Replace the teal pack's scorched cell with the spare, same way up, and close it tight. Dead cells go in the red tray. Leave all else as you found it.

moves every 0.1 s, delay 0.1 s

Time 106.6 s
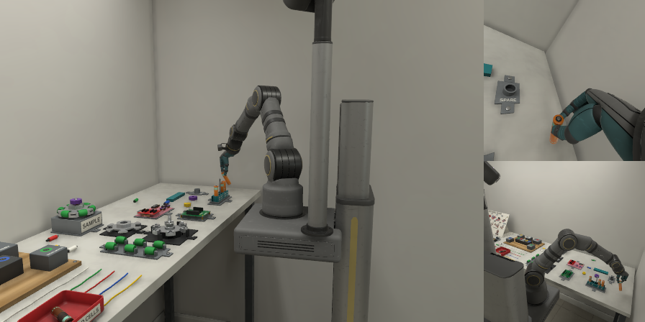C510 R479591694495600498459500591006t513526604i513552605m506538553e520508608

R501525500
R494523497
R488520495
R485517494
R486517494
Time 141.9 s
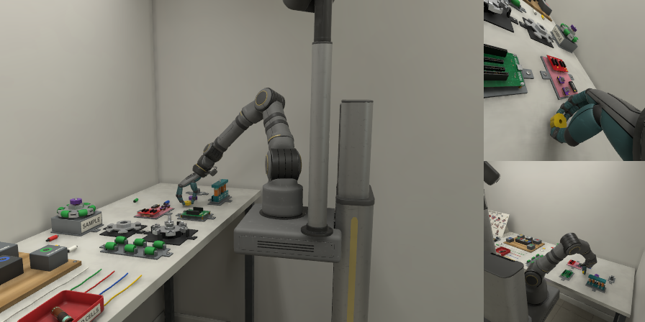C510 R445606634500600500403500477019t513522604i520555605m505554605e523511613

R500456500500489500500
R500453500500488500500
R501455502500486500500
R504459504500483500500
R509468507500480500500
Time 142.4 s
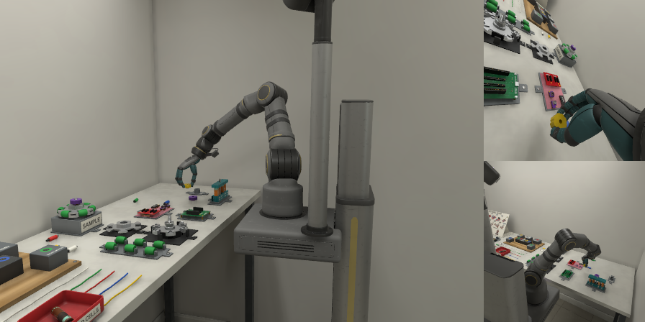C510 R445588634500600500408500460019t513522604i520555605m505554605e525506607

R514479510500478500500
R517490513500477500500
R519496514500477500500
R519499515500477500500
R520500515500477499500
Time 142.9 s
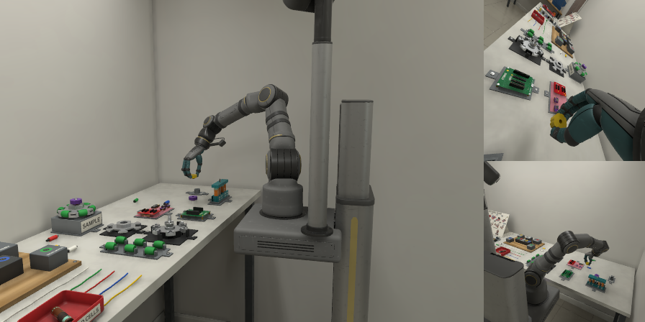C510 R451581639500600500425500434019t513522604i520555605m505554605e526508610

R519501515500477499500
R519501515500477499500
R519501515499477500500
R520500515500476500500
R520500514500476500500
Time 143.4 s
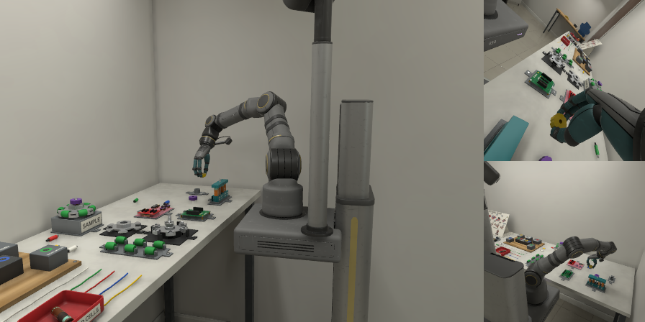C510 R460582645500600500451500413019t513522604i520555605m505554605e525515616

R519500514500476499500
R519500515500477499500
R519500515500477499500t501518494
R519500514500477500500
R519500514500477500500
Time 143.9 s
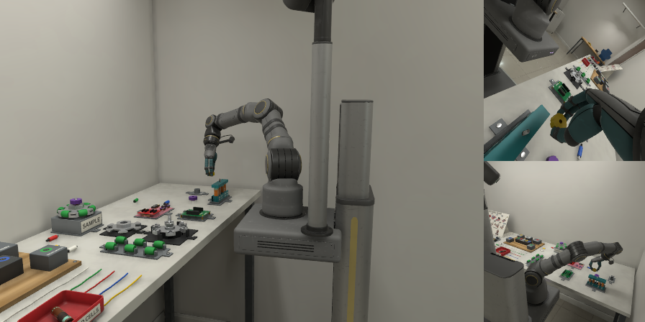C510 R468582651500600500483500401019t512522604i520555605m505554605e522521621

R518500513500478500500
R516500512500481499500
R513503509500485499500
R508508506500490499500
R504509503
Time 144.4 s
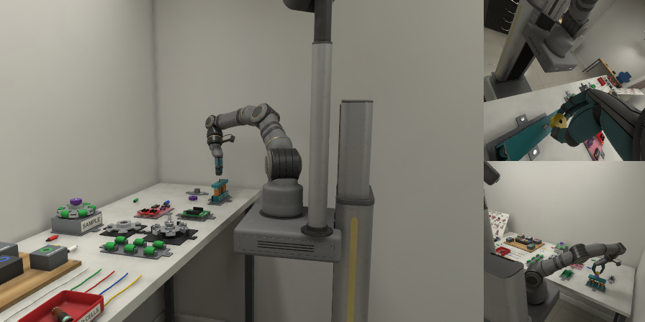C510 R475582656500600500511500401019t512522604i520555605m505554605e520525624

hold
R500503500501499500500
hold
hold
hold
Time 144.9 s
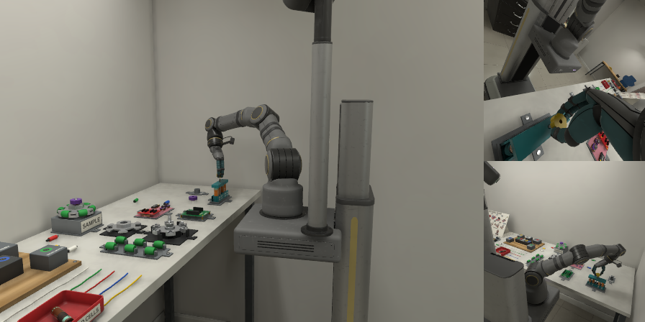C510 R475584657500600500515500401019t512522604i520555605m505554605e519526624

hold
R498500499
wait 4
R500501500
hold
R500503500
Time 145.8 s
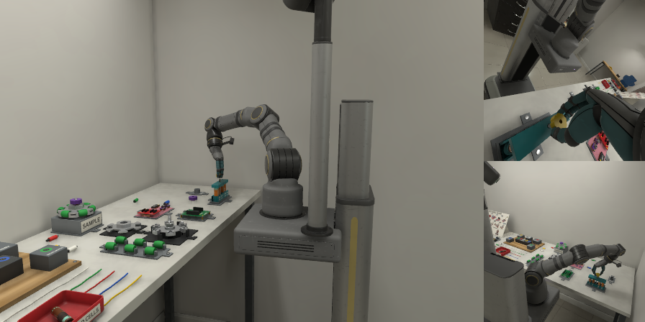C510 R475585656500600500515500401019t512522604i520555605m505554605e519526624

R499503500
R499504500
R499504500
R500503500
hold
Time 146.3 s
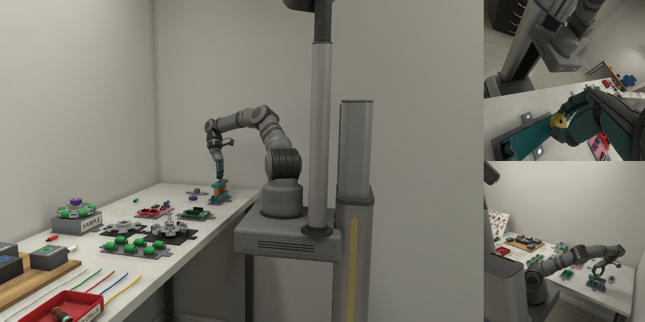C510 R475586657500600500515500401019t512523604i520555605m505554605e519527624

hold
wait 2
R499502500
R499504500
R499505499
R500504499
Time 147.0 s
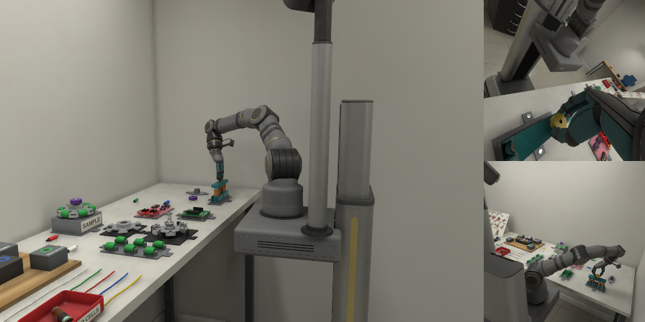C510 R475587657500600500515500401019t512523604i520555605m505554605e519527625

hold
R500501500500502500500
R499500500500513500500
R499500500500527500500
R499500500500544501500
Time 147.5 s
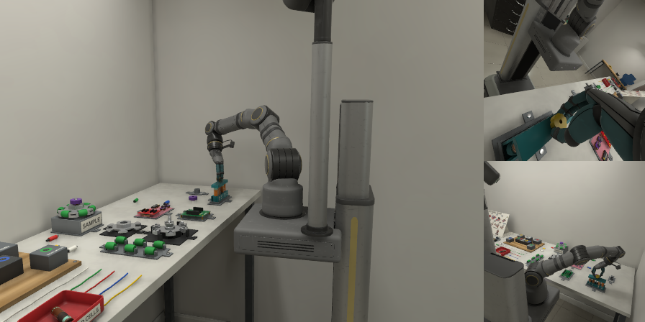C510 R475588656500600500511500401019t512522604i520555605m505554605e520527625

R500500500500556501500
R500500500500563500500
R499500500499566500500e535466474
R499500500499567500500
R499500500500567501500
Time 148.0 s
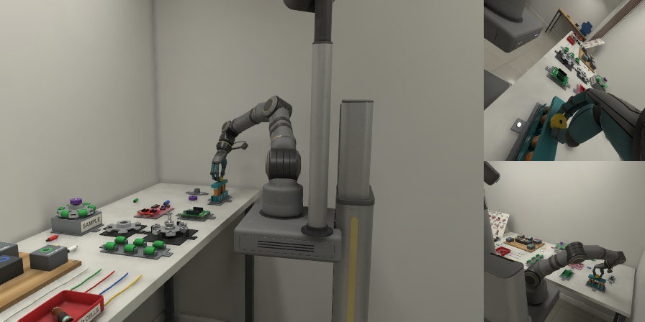C510 R475588657500600500440501420019t511522604i520554605m505554605e532517619

R500500500500567500500
R500500500500567500500
R500500500500566500500
R500501500501565500500
R501501500501560500500t505518495
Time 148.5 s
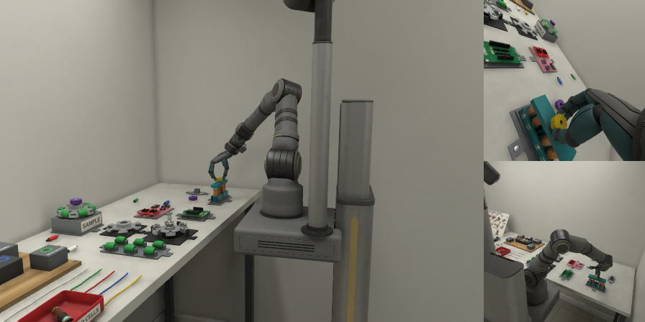C510 R475588657500600499400500504019t510522604i519554605m505554605e536502601

R501501500501555500500
R500501500500548500500
R499500500500540500500
R498500500500533500500
R498500500500528500500
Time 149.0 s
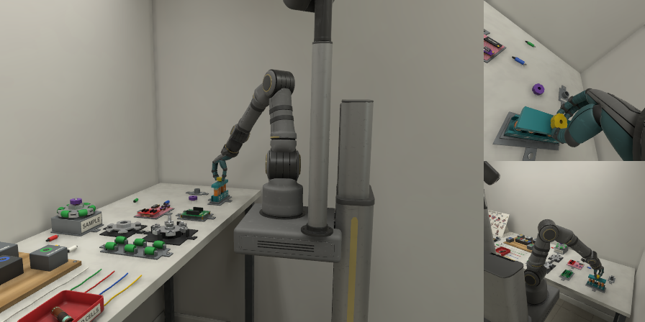C510 R475588657500600499432501573019t511522604i520554605m505554605e528496585

R498500499500527500500
R498501499500528500500
R498501499500534499500
R499500500501539498500e480503496
R499500501501545498500
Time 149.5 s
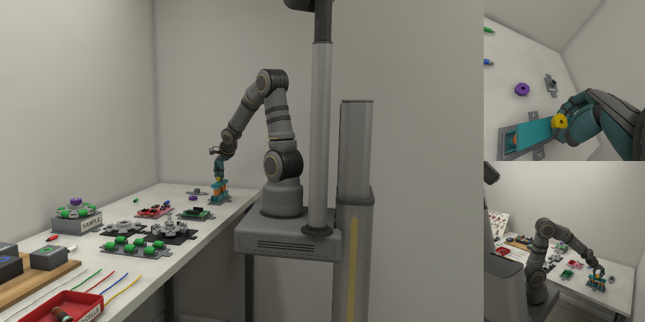C510 R475588657498600498469501595019t510523604i520555605m505555605e522495581

R498500501502553498500t506517495i499489496m500490496
R499500501501560498500
R499500501501565498500
R498500500500566498500i498490497m499492497
R498500500500566498500
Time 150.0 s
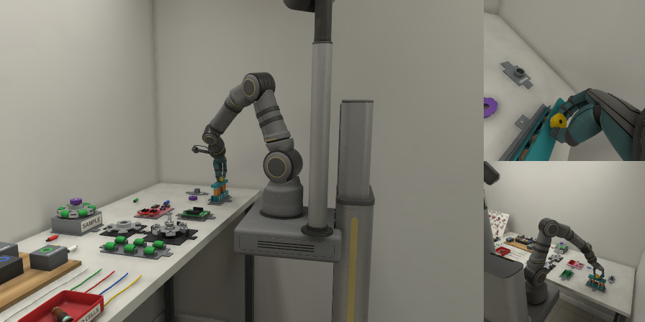C510 R476588657498600499544501590019t512522604i520554605m506553604e510498583

R498500500500566498500
R498500500500567498500
R498500500499567499500
R499500499499566499500
R499500500499563499500
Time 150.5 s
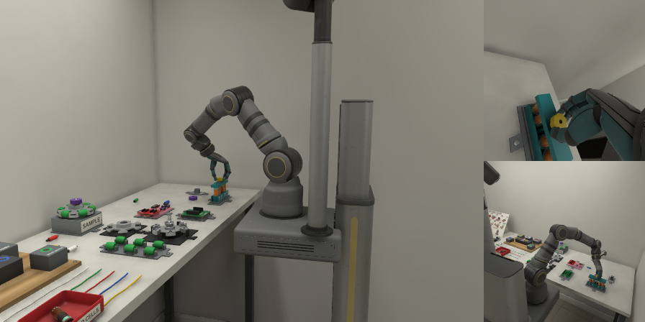C510 R476588657499600501599501515019t513522604i520554605m505553604e494511592

R499500500499555499500
R499500500499543499500
R499500500499526499500
R499500500t502519494m500493498
hold
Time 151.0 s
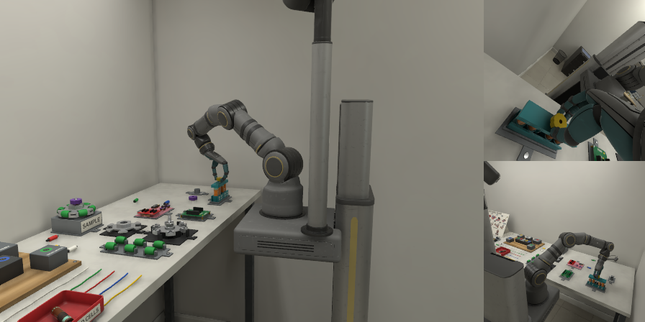C510 R475588657500600500584501445019t513522604i520554605m505553604e490522603

hold
R499500500500500500500
Rt503516496i499491498m500494498
Rt501507499i500496499m500497499
R500500500500499500500t500499500i499500500m500501500
R500500500500497500500t500499500i500501500
R500501500500494500500t500499500i500502500m500502500
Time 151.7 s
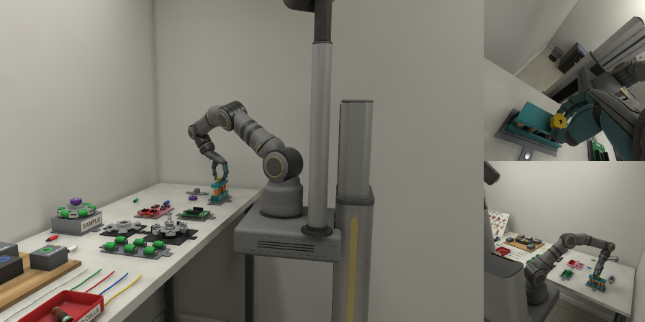C510 R475588657500600500582500443022t512521605i520556605m505555605e490522604

R499500500500487500500t500498500i500502500m500502500
R499500500500478500500t500496500i500504500m500505500
R500499500500463500500t500491500i500510500m500511500
R500499500500449500500e508473474
R500498500500440500500t501495500
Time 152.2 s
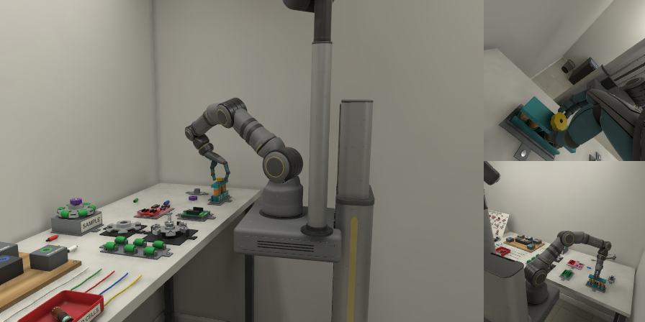C510 R475588657500600500598500478039t512513605i520565605m505565605e491517598

R499498500500435500500
R499498499501434499500
R499499499501433499500
R499499499500433500500
R499500499500433500500
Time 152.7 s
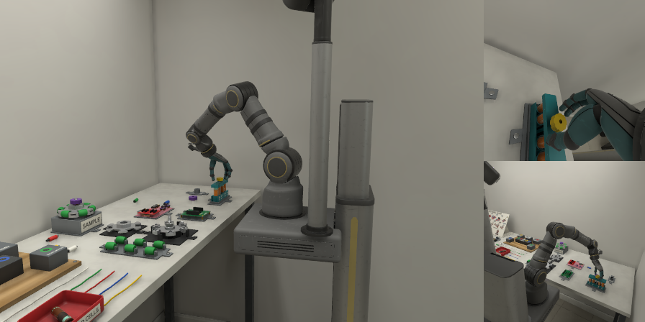C510 R475588657500600500575500566043t513511605i520567605m505567605e502503585

R499500499500434500500
R499500499500434500500
R499500499500440500500
R500500499500447500500
R500500499500453501500
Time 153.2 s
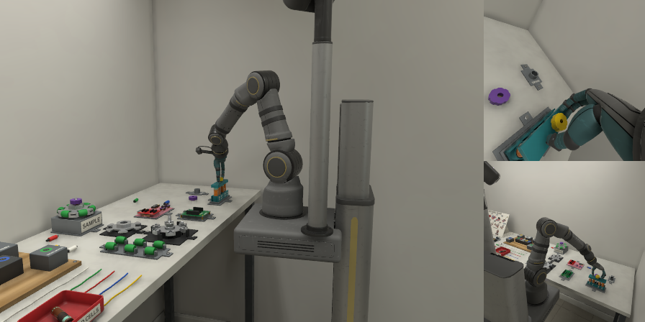C510 R475588657501600499502501600043t513511605i520567605m505567605e516496580

R499499501500460501500
R500498502501465501500e517499507
R500499502501470500500
R501499502501471500500
R500499502501471500500
